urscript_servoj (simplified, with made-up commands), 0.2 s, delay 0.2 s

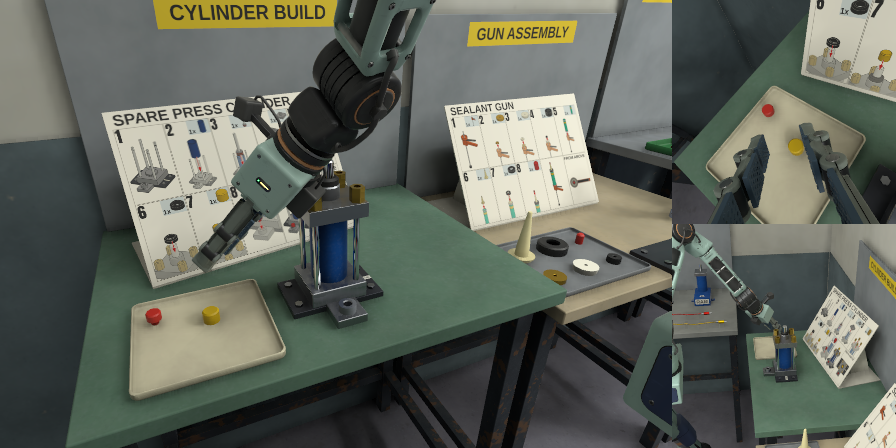R joints -71 41 -41 120 127 30 62, 491 379 134, 47 46 -75, 70 -71 0, 36. Torso joints 388. Base. Camera -9 458 400, 80 -40 -44, -45 -89 -1
servoj([-1.2357, 0.7225, -0.7097, 2.0938, 2.2158, 0.5184, 1.0845])
rq_move(188)
set_torso([0.388])
set_base([0.000, 0.000, 0.0000])

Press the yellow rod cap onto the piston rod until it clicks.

servoj([-1.2874, 0.9106, -0.7155, 2.0776, 2.4910, 0.5714, 1.0264])
